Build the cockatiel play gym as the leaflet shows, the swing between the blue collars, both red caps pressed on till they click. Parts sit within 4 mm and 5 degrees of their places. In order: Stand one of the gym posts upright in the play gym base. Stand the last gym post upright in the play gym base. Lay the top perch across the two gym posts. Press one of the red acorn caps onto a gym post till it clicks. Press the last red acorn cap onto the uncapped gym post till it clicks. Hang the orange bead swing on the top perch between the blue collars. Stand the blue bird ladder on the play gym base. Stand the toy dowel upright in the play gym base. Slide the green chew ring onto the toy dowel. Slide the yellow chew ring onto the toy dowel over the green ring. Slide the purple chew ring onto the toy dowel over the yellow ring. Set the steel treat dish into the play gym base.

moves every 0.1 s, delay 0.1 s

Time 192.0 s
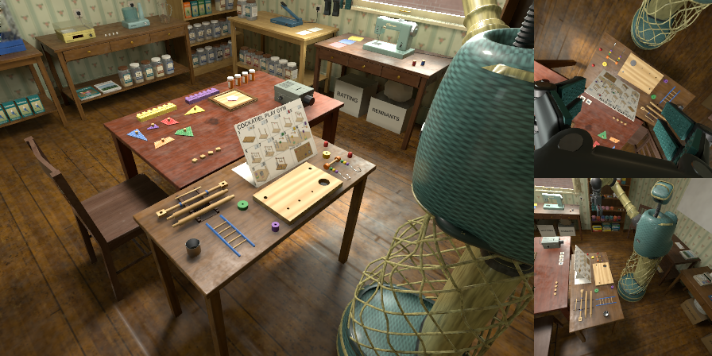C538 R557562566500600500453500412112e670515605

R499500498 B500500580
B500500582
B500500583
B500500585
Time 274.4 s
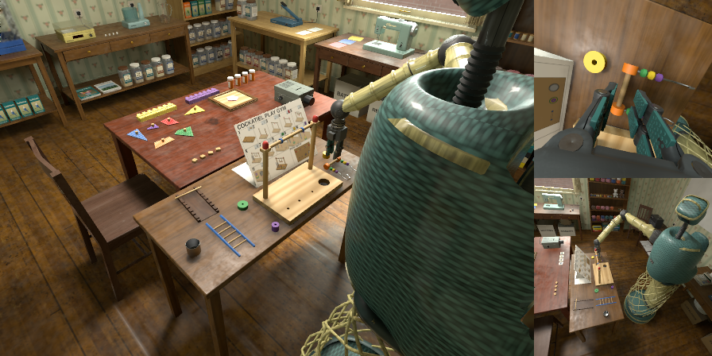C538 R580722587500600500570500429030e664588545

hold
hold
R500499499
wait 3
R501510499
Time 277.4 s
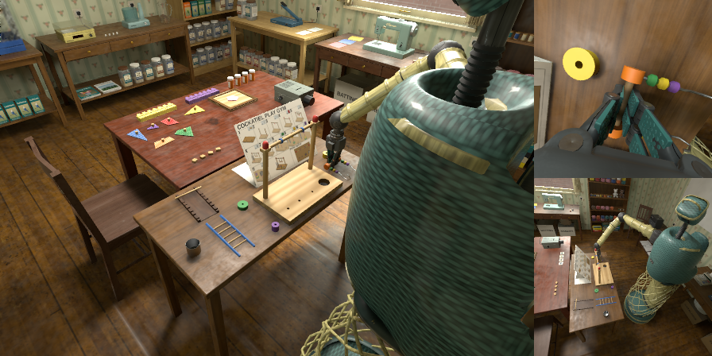C538 R581736587500600500571500430010e657594547

R500478502497510503500
R501482503495515504500
R501483501494517505500
R501483497494518505500
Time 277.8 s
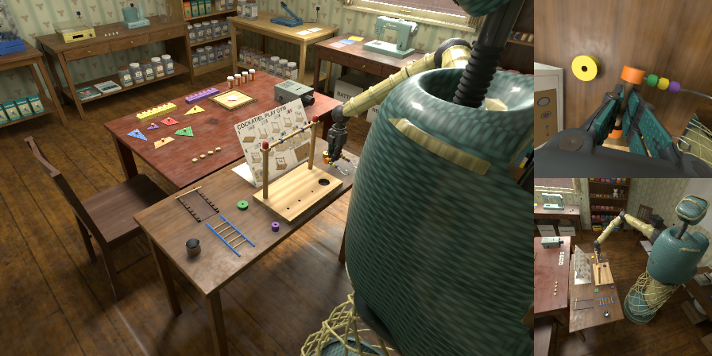C538 R581728588496600497560500420010e662591545

R501484492494518505500e521502492
R499485490494518505500
R498487488494518505500
R498488488495518505500
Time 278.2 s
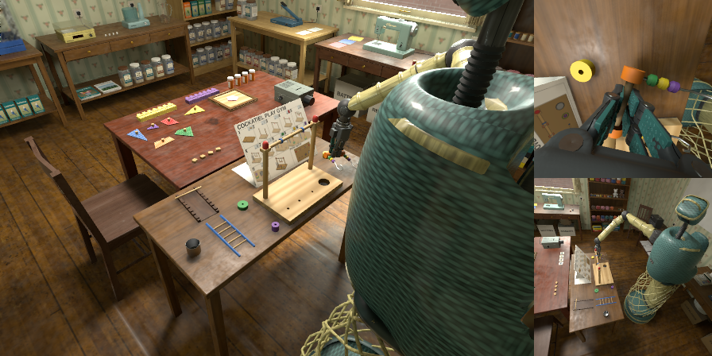C538 R581721585486599490537496407010e671591542

R498490486495518506500
R497491485495517506500
R497491485495517506500
R496492485495517507500
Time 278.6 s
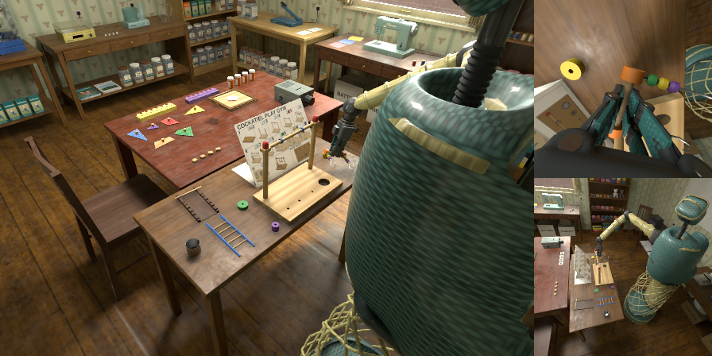C538 R580717580476596488511491401010e679591538

R496494483495517507500
R496495482495518508500
R495495482496517509500
R494496481496517509500
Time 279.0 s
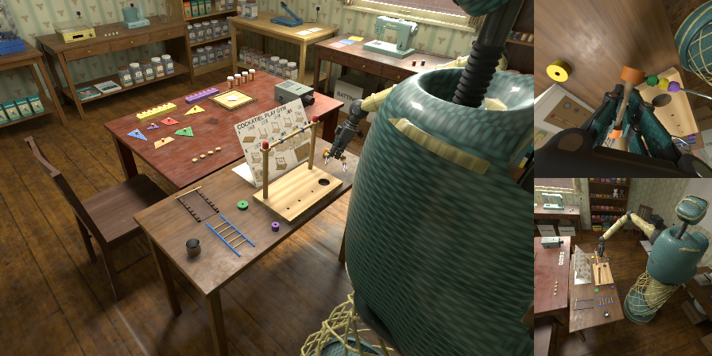C538 R579714573463592489486483402010e688592533

R493497480495516510500
R493498479495515511500
R493499478496515511500
R491500476496514512500
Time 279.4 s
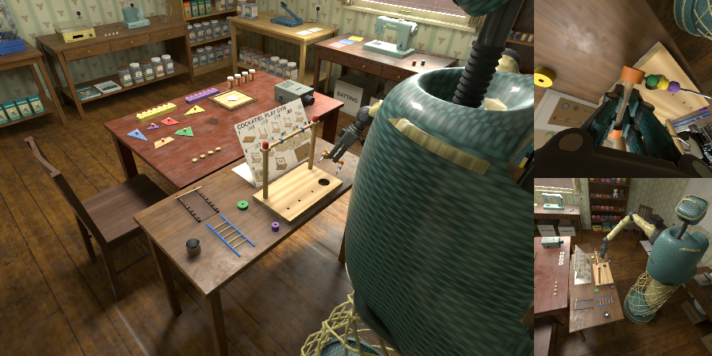C538 R576713565448585494466473410010e696595528

R490501475495513513500
R489502474495513514500
R490503476495512513500
R490502478495510511500
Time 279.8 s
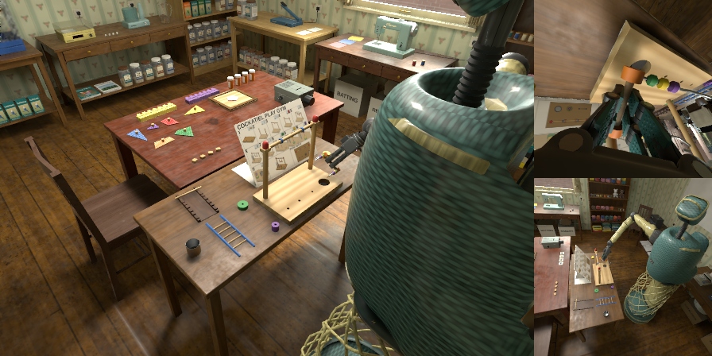C538 R571714554433574501455460420010e701597524

R491502482496508508500
R494501488498505505500
R497500493499502503500e503506496
R498500496499501502500e503507495
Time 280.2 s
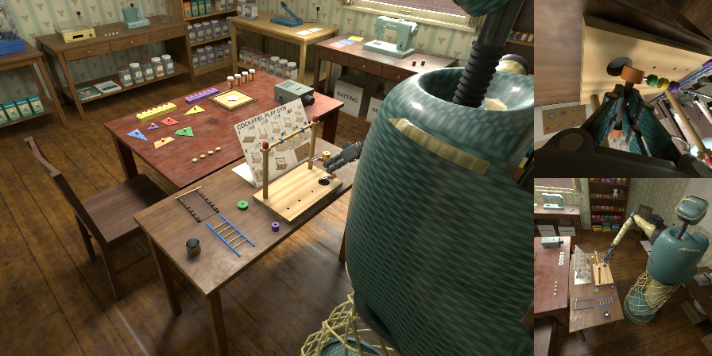C538 R568715547424565506451450429010e700598524

R499500497e502505497
R498499497499501501500e500502499
R497500496499502502500e501503498
R497500496e501504498
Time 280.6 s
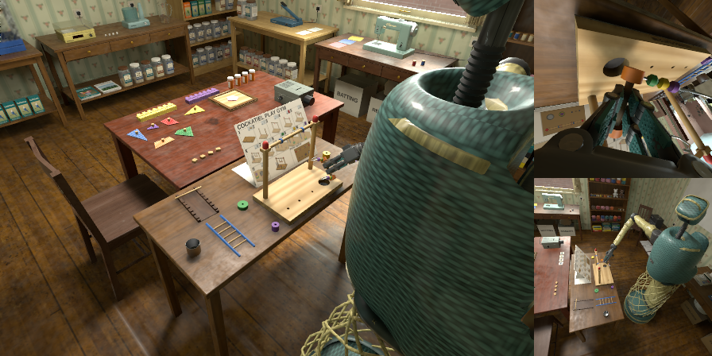C538 R568715546423564506451448430010e702600523

R498500496499501501500e501504498
R498500496499501501500e502504497
R498500496499502502500e503504496
Re503505496
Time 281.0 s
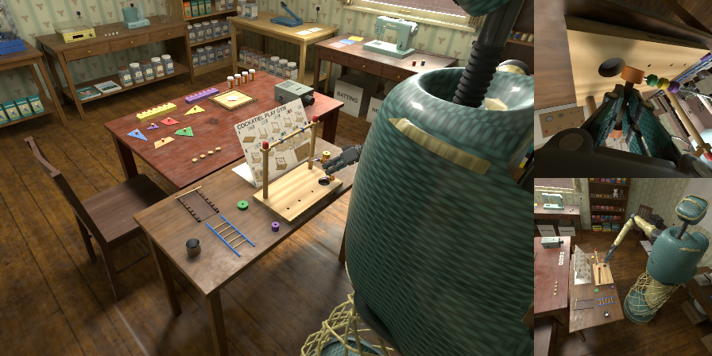C538 R567715545422562507451446432010e702602523

R498499497499502502500
R498499497
R497499497500501501500
R498500496499501502500e501504497
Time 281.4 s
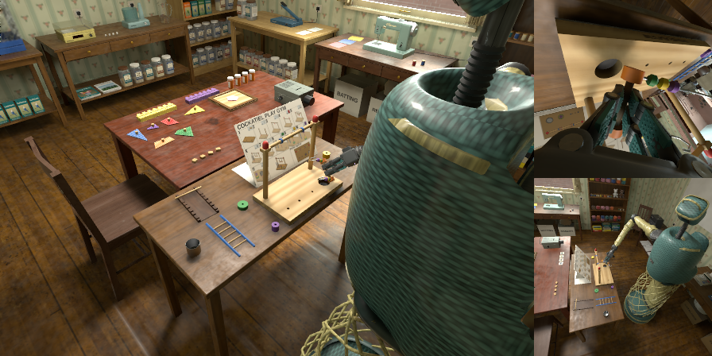C538 R566715544421561508450444434010e703604522

R498501496499502502500e504506496
R499500496499502502500e503506496
R497500494498504503500e502507497
R491502487495509507500e499512499
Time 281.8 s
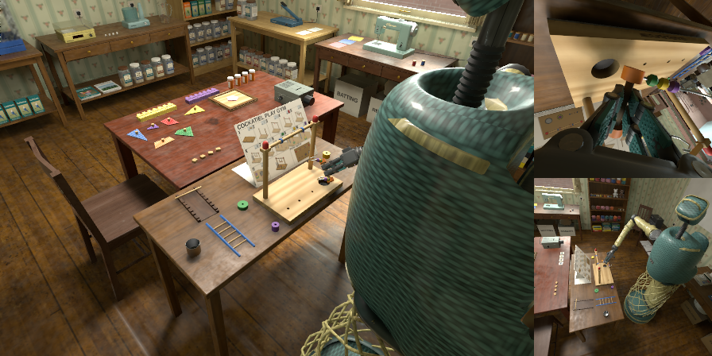C538 R566715543420559509450442435010e704605521

R487502482492513510500e497513501
R486501482492514511500e494514503
R487500483492514511500
R487500485493515511500
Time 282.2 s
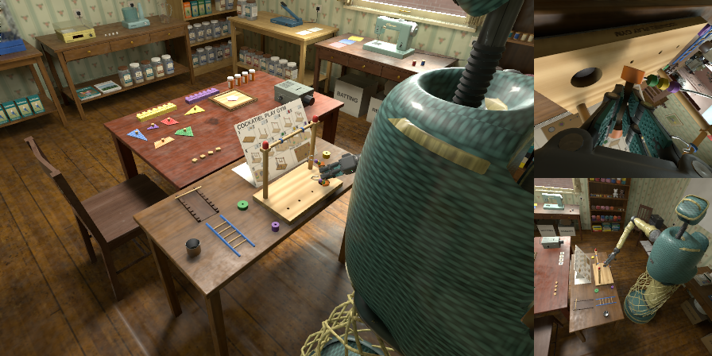C538 R561716537415550517449430450010e702610521

R487500486493515510500
R486499488493515510500
R486499489493515510500
R485498491494515511500
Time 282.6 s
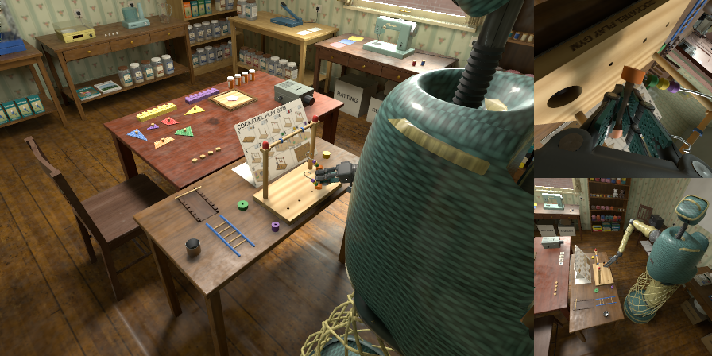C538 R556716531414539531452418470010e699618523

R484497493494515511500
R483496495495515512500
R483496497496514512500e485532499
R482496500496514512500e482534498
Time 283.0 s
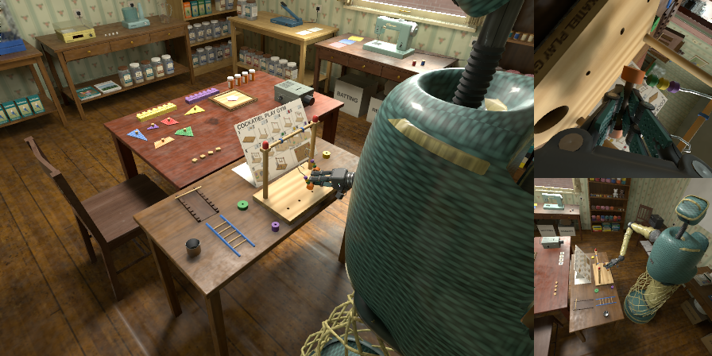C538 R549715528417529547462409488010e693629524

R480496503497514513500e480536498
R478496507498513514500e478537497
R478497510499512515500
R480497513500510515500
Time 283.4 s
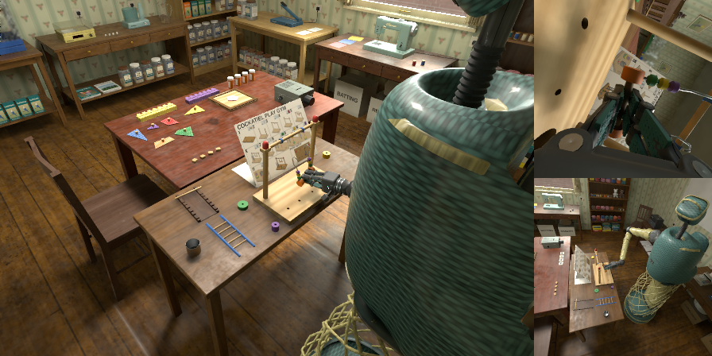C538 R541713530423516562479402499010e685644523

R481497513501507513500
R485498512501504509500
R489499509501502505500
R493499506501501503500
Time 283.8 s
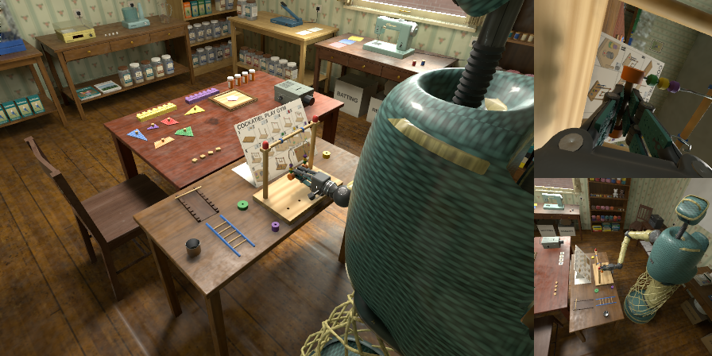C538 R533712535429502570497400500010e676655522

R495500502
R497500501
hold
hold
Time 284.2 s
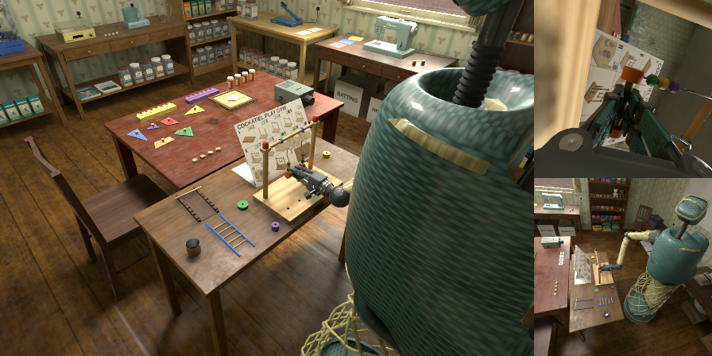C538 R530712537430499571500400499010e674657522

R501500500
hold
hold
hold
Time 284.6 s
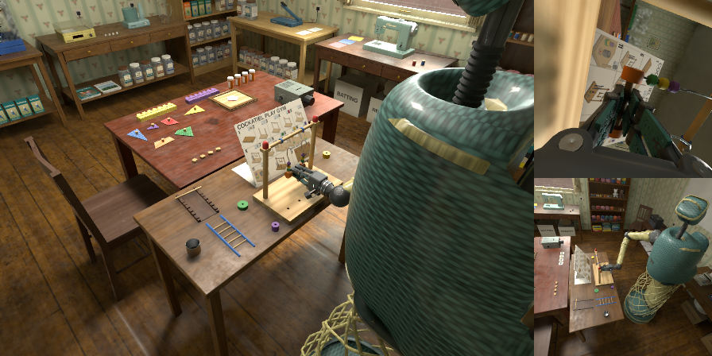C538 R531712537430499571500400499010e674656522

R492498507499500499500e497502500
R484497515e492503502
R480498520e488503505
R479497521e487502506
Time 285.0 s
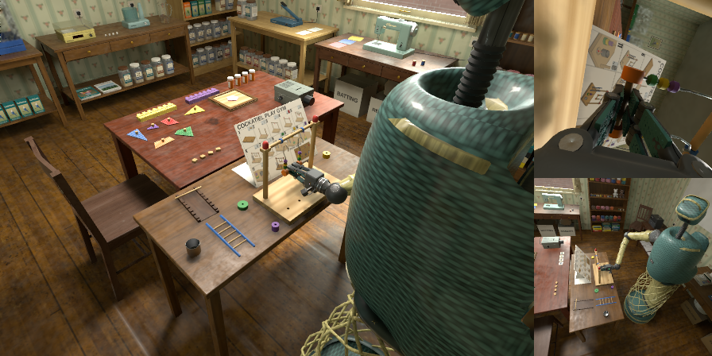C538 R526711541430501571499400500010e673657522

R482490518e490499506
R487482513e495494506
R493476507e501490506
R498473501e505488505
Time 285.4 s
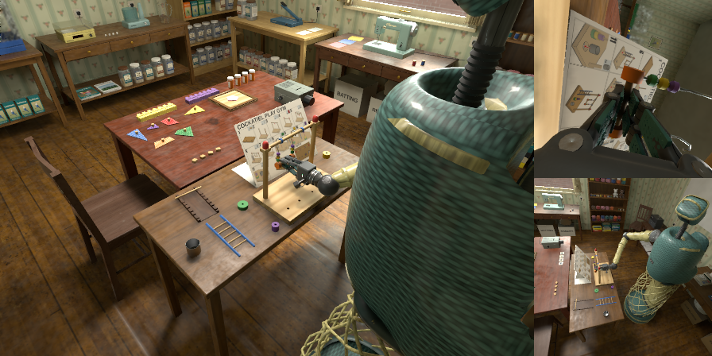C538 R520706549430501571499400500010e668657525

R503475496e508488503
R506481493e509490502
R508490490500500500500e509493500
R510497489e508496498
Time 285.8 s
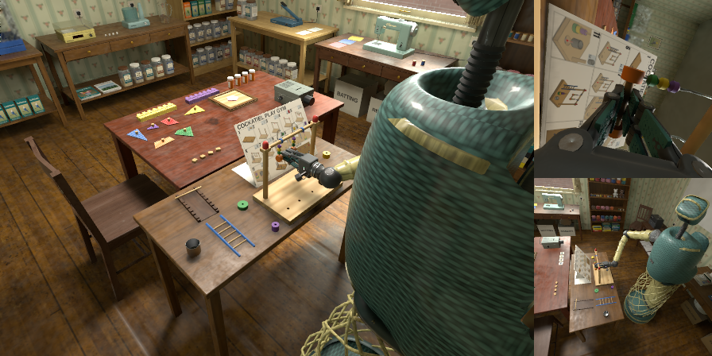C538 R521697547430501571499400500010e671652526

R510502490e507498497
R508505492e505501497
R504508495
R501511498
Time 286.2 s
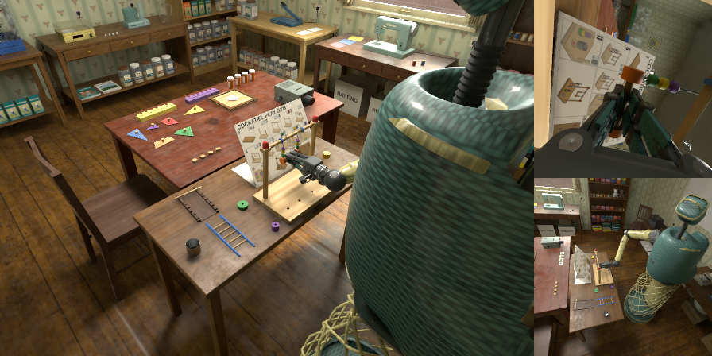C538 R525698543430501571499400501010e674651525

R500510499
R500508500
hold
hold
